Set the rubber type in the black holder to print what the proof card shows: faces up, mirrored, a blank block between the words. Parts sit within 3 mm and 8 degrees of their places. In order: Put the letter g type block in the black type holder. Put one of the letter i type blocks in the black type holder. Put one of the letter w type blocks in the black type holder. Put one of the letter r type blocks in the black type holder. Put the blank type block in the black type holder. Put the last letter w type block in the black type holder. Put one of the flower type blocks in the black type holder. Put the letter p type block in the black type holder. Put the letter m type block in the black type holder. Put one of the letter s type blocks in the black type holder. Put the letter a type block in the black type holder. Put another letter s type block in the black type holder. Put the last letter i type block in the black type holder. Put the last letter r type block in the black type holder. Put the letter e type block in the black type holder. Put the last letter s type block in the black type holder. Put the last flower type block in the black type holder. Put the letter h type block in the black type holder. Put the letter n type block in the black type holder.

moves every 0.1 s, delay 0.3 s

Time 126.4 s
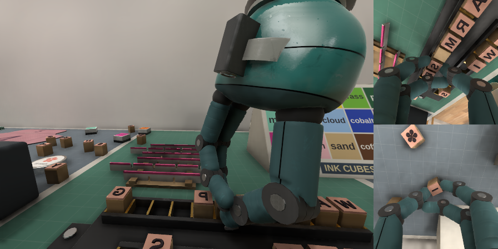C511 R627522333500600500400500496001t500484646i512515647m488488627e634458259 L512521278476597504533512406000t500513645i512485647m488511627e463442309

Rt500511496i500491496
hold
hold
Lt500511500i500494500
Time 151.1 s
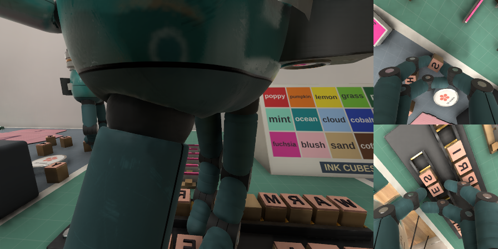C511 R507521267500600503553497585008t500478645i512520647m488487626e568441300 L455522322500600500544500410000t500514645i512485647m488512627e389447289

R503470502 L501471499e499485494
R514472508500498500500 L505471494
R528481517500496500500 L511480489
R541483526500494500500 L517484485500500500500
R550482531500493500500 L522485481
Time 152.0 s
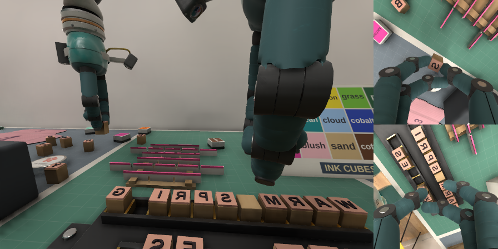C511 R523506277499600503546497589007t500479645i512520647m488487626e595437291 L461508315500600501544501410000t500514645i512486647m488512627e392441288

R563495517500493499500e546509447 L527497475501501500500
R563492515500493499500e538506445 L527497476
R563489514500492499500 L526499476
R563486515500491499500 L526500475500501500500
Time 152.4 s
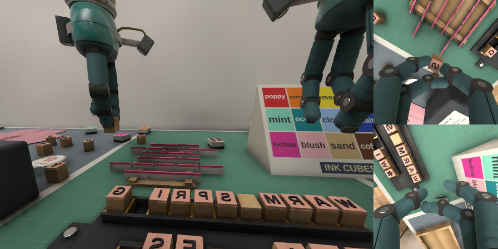C511 R548502287499600503537498593007t500479645i512520647m488487626e621440271 L473505305500600502543502410000t500514645i512486647m488512627e399438293

R561484516500491499500 L526500475501501499500e531489511
R561484516499491499500 L526501475e533489510
R561483517499490499500 L526502475e536492510
R559485519499489499500 L527503475500501500500e539494510
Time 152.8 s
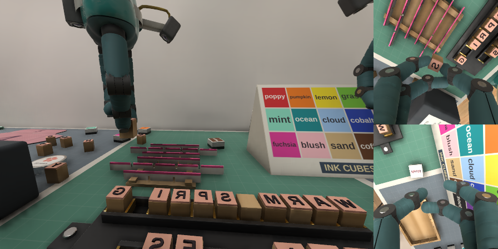C511 R576497294499600502526498596007t500479645i512520647m488487626e635442248 L484505294500600504542503409000t500514645i512486647m488512627e411434299

R556497521500489499500 L527504476501501500500e542492507
R553513521500490499500 L526505476501501500500
R549528521500490499500 L526506475
R545538521500490499500 L526507476
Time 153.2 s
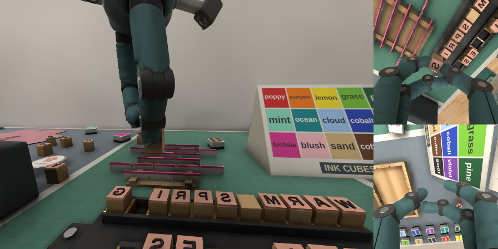C511 R602490301499600501513500599007t500479645i512520647m488487626e638443237 L496505283501600505541504409000t500514645i512486647m488512627e426430304

R538540519500491499500 L523509480501501499500
R531537517501492499500 L519511483
R523529513501494499500 L513510487
R515521508500496499500 L508508492
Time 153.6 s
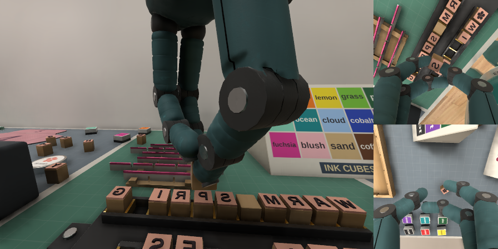C511 R624500309499600500498500600007t500479645i512520647m488487626e639446237 L507508272500600506540505409000t500514645i512486647m488512627e445428305

R507511504 L504505496
hold
R500500500
hold
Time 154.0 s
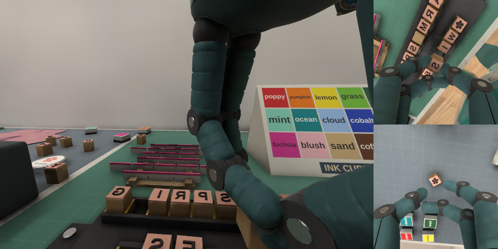C511 R635513315500600500489500599007t500479645i512520647m488487626e639449241 L513512266501600507539506408000t500514645i512486647m488512627e456429305

L500500500500501500500
R499501499501499500500 L500502500500505500500
R498502497 L499505500500509500500e500502501
R498505497500499500500 L499507500500507500500
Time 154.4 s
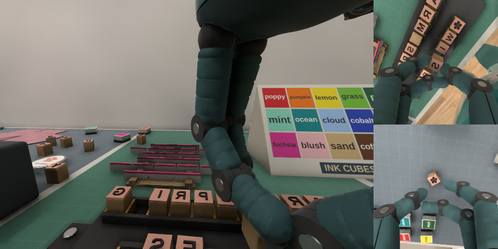C511 R635514315500600500489500599007t500479645i512520647m488487626e639449242 L514513266501600507539506408000t500514645i512486647m488512627e457429305

R499507499 L499507500
R500510500 L500508501
R500512500 L500508500
R500512500 L500509500
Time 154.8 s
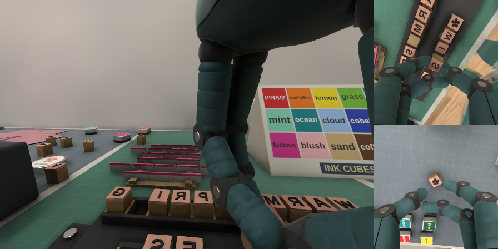C511 R635515314500600500487500599007t500479645i512520647m488487626e639449241 L514514266502600507531506405000t500514645i512486647m488512627e457430306

R500510501 L500509500
R500508501 L500509500
R500505500 L500508500
L500505500
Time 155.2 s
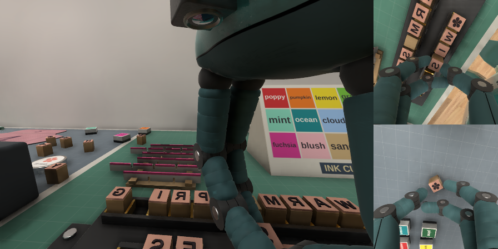C511 R635520314500600500487500599007t500479645i512520647m488487626e639450241 L514518266502600507531506405000t500514645i512486647m488512627e458433307

hold
hold
Rt500507500i500493500
hold
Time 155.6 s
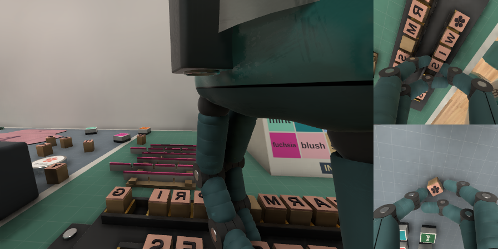C511 R635522314500600500487500599007t500479645i512520647m488487626e639450242 L514521266502600507531506405000t500514645i512486647m488512627e459435307

hold
hold
Rt500504499i500496499
Rt500506499i500495499
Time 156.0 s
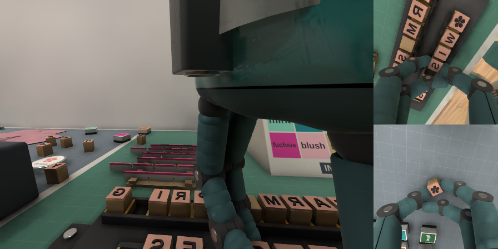C511 R635522314500600500487500599001t500483646i512515647m488488626e639450242 L514521266502600507531506405000t500514645i512486647m488512627e459435307

Rt500508498i500494498
Rt500510498i500493498
Rt500510497i500492497
Rt500511495i500491496
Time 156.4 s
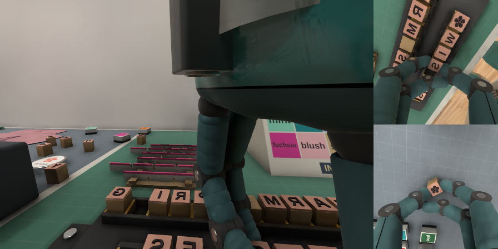C511 R635522314500600500487500599000t500484646i512514647m488488627e639450242 L514521266502600507531506405000t500514645i512486647m488512627e459435307

hold
hold
Lt500506500i500494500
Lt500511500i500489500
Lt500514499i500486499
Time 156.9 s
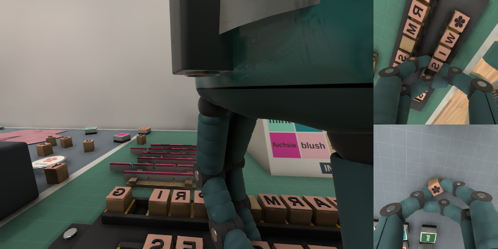C511 R635522314500600500487500599000t500486646i512515647m488489627e639450242 L514521266502600507531506405000t500514645i512486647m488512627e459435307

Lt500505500i500494500
Lt500498501i500502500
Lt500495501i500506500
Li500505500
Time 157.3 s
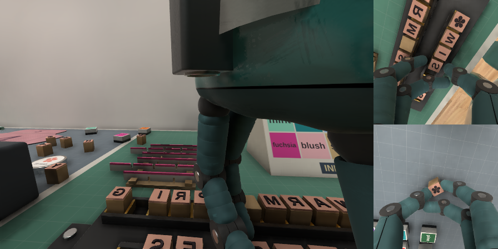C511 R635522314500600500487500599000t500486646i512515647m488489627e639450242 L514521266502600507531506405011t500523645i512477647m488513626e459435307

hold
hold
hold
R500485500 L500485500
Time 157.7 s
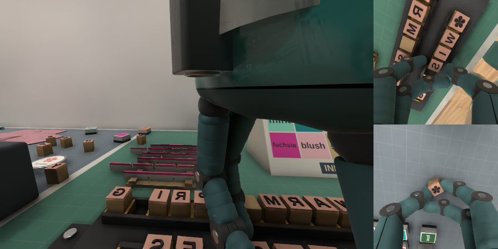C511 R635522314500600500487500599000t500486645i512515647m488489627e639450242 L514521266502600507531506405008t500521645i512479646m488513626e459435307

R498469499 L498471501
R490464496500501500500 L492475506500499500500e481483494
R480466493500503500500 L486488511500497500500e476491498
R470462490500505500500 L480493518500495500500
R462456488500505500500 L475493523499494500500
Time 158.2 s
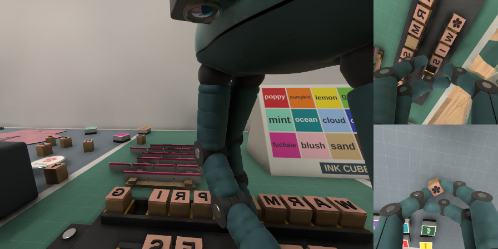C511 R635516314500600500487500599000t500486645i512515647m488489627e639449241 L513515266502600507531506405007t500521645i512480646m488513626e457431306

R458453486500506500500 L473494524499493501500
R458456486500506500500 L473495523499493501500
R454471484499507501500e496491506 L473495524499493500500
R448489483499507501500 L473496524500493500500
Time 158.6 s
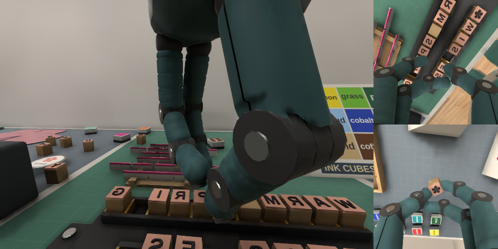C511 R622499310500600501493499600000t500487645i512515647m488489627e639446238 L505510274502600506537505407007t500521645i512480646m488513626e442429306

R443503482500508500500 L472497524500493501500e462502489
R441512481500509500500 L473497524499494501500e465502487
R441515481500509501500 L474497525499494500500
R440515481500509501500 L473499525499493500500
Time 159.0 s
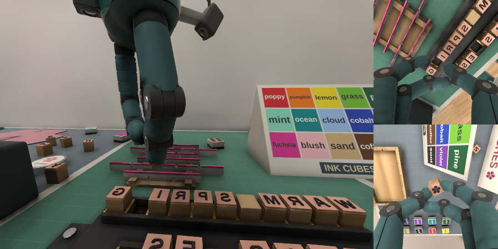C511 R602486304500600501503499600000t500487645i512515647m488489627e637443240 L494508284501600505547504412007t500521645i512480646m488513626e424432304

R440514481499509501500 L473500524500493500500
R440514481499509501500e479492540 L473500524500493500500
R440514481500509501500 L473501524499493500500
R440514480500509501500 L473502524499493500500
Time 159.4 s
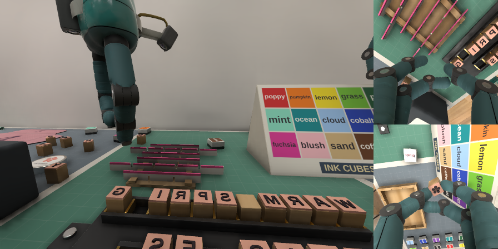C511 R576492296501600501516499599000t500487645i512515647m488489627e634441250 L482507295500600503555503417007t500521645i512480646m488513626e408434298

R440514480500509501500 L473503524500494500500
R439513479500509501500 L473503525500494500500
R440509478500509501500e442489542 L473504524500493500500e485503487
R440506477500509501500e436485535 L473504524500493500500
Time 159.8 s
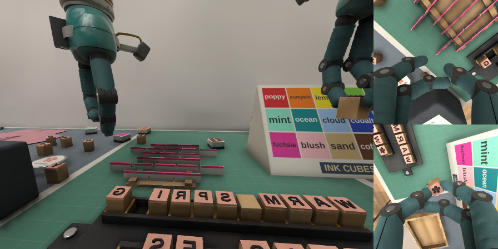C511 R551498287501600501528499596000t500487645i512515647m488489627e622438269 L470508305500600502564501423007t500521645i512480646m488513626e397438292

R440509477500509501500 L473504524500493500500
R442514478499508501500 L473506523499494500500
R448517480499507501500 L476507522499494500500
R455517482500507501500 L480507519500495500500
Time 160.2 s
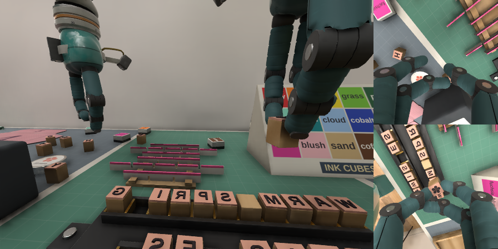C511 R525502278501600501540498591000t500487645i512515647m488489627e596433288 L458509316500600502571501430007t500521645i512480646m488513626e390440286

R467515487500505501500 L485507513500496500500
R479512491500503501500 L490507508
R490508496500502501500 L496504505
R497503499
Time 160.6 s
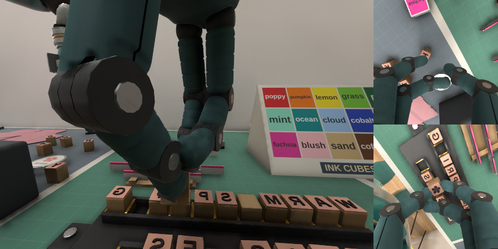C511 R502509270501600501551499586000t500487645i512515647m488489627e568433297 L448512325500600500577500436007t500521645i512480646m488513626e386442283

hold
L500500499500499500500
hold
L500500500
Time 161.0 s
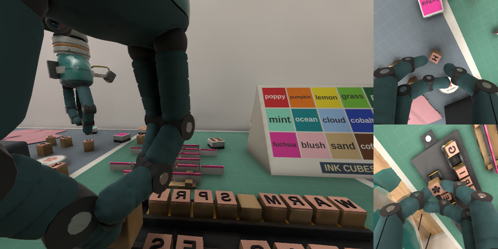C511 R496512268501600501553499585000t500487645i512515647m488489627e560435298 L445514327500600500578500437007t500521645i512480646m488513626e385443283

hold
R499503500501498500500 L499503500500501501500
R499506500502497499500 L498506499
R499510500 L498510499
R500512500 L499512500
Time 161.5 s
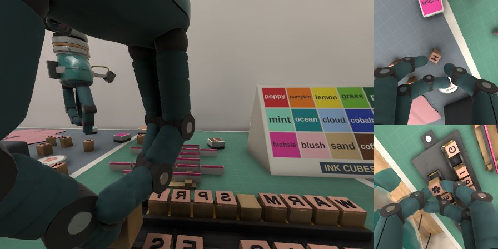C511 R496512268500600501553499585000t500487645i512515647m488489627e561435298 L445514327500600500579500438007t500521645i512480646m488513626e385443283

R500512500 L500513500
R500510500 L501513500
R500509501 L500510500
R500508500 L500506500
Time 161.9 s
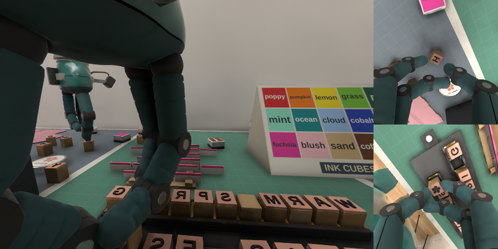C511 R496516268501600503551497586000t500487645i512515647m488489627e558436298 L444518327499600500578500437007t500521645i512480646m488513626e385445283

R500505500
R500502500
hold
hold
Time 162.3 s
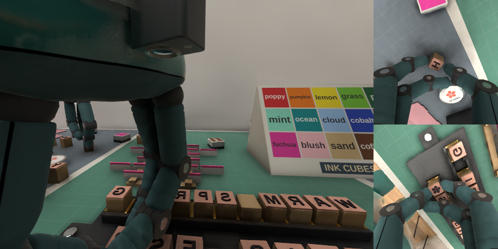C511 R496520268501600503551497586000t500487645i512515647m488489627e557439299 L444522327500600500578500437007t500521645i512480646m488513626e386446284

Lt500493500i500507500
hold
hold
hold
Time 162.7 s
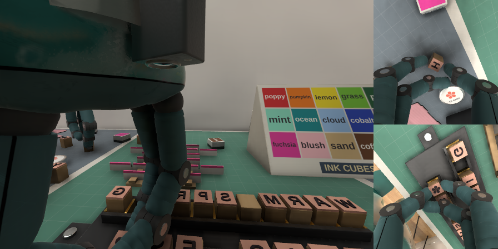C511 R496521268501600503551497586000t500487645i512515647m488489627e557439299 L444522327500600500578500437007t500521645i512480646m488513626e386446284

Li500504500
Lt500495499i500505500
Lt500493498i500507499
Lt500491497i500507498
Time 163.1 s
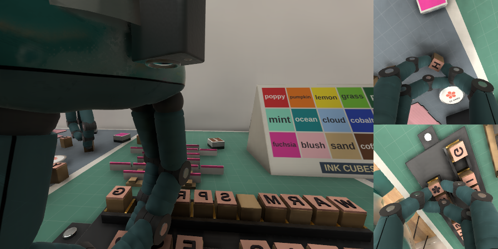C511 R496521268501600503551497586000t500487645i512515647m488489627e557439299 L444522327500600500578500437000t500516646i512486647m488512627e386446284

Lt500490496i500508497
Lt500489495i500508495
Lt500488495
hold
Rt500492500i500504500
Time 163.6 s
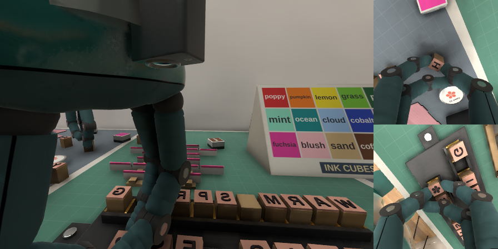C511 R496521268501600503551497586000t500487645i512515647m488489627e557439299 L444522327500600500578500437000t500515646i512486648m488512627e386446284

Rt500486499i500507500
Rt500482499i500510500
Rt500494500i500505500
Rt500503501i500500499
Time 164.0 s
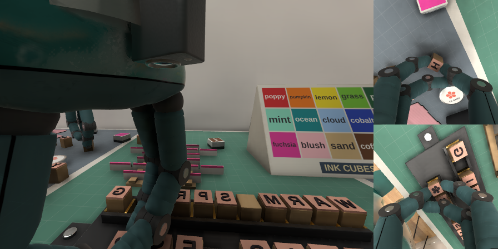C511 R496521268501600503551497586002t500483645i512516647m488488627e557439299 L444522327500600500578500437000t500514645i512485646m488512627e386446284

Rt500508501i500497500
hold
hold
hold
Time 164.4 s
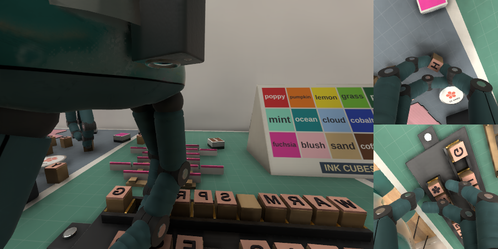C511 R496521268501600503551497586012t500475645i512522646m488487626e557439299 L444522327500600500578500437000t500514645i512485646m488511627e386446284

hold
R500485500 L500485500
R502470501e510480493 L501471499500499500500e499488494
R512469508500502499500 L506471494500493500500
R524475517500504498500 L513479488500486500500
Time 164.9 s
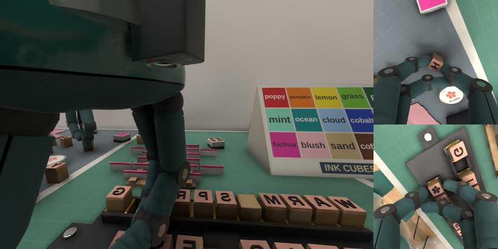C511 R496521268501600503551497586007t500479646i512520647m488487626e557439299 L444522327500600500578500437000t500514645i512485646m488511627e386446284

R536475526500507498500 L520483483500478500500
R543474531499508497500 L526485479500471500500
R548476534499509496500 L528488475500468500500
R550478536499509496500 L529492474500466500500e514487509
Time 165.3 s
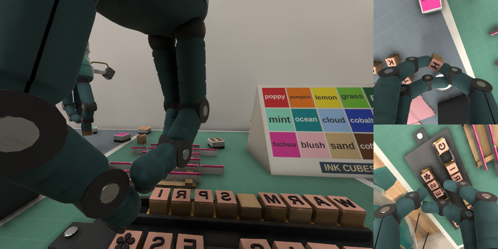C511 R501509271503600503554496584007t500479646i512520647m488487626e566432297 L447511324500600500584500446000t500514645i512485646m488511627e386442283

R549478535499509496500 L529495474499466500500e517487511
R548476534499509496500 L530496474499466500500
R548474534499510496500 L529497474499466500500
R548473534499510496500e530497478 L529497475500466500500
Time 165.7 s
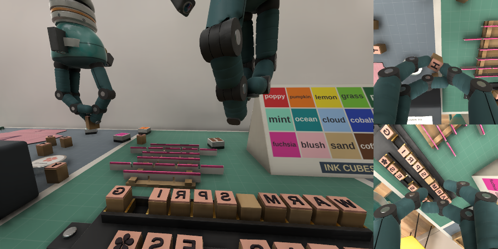C511 R521498285507600500564495577007t500479646i512520647m488487626e590430290 L459506314499600501599501489000t500514645i512485646m488511627e390438285

R548473534498509496500e523497481 L529498475500466500500
R548474534498509496500e518499485 L529499474499466500500
R549479535499509496500e514501488 L529501474499465500500
R550486536499510496500 L529502474500465500500
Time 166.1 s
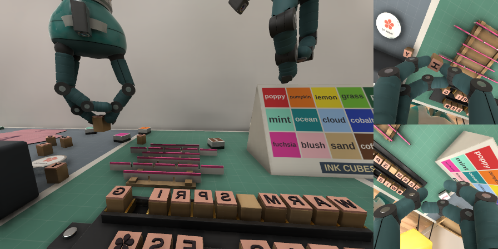C511 R542487300511599497574494567007t500479646i512520647m488487626e606430280 L471505303499600500593501538000t500514645i512485646m488511627e399433291

R551492537498510497500 L529502475500466500500
R552499537498510497500e503500497 L530502475499466500500e538483507
R547515533498509496500e502502500 L530504474499466500500e540482504
R539530529499507497500e502510504 L529505474500465500500
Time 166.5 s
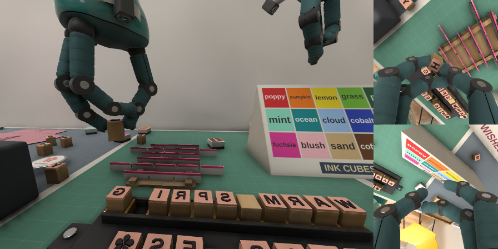C511 R564478314515599492582492556007t500479646i512520647m488487626e613431275 L484505292499600500563501578000t500514645i512485646m488511627e412427296

R528547522500505498500 L529506474500466500500
R519557515500503498500 L529507475499466499500e540498505
R513557510500502499500 L526508477499469499500e536502505
R509550508500502499500 L522510481499474499500
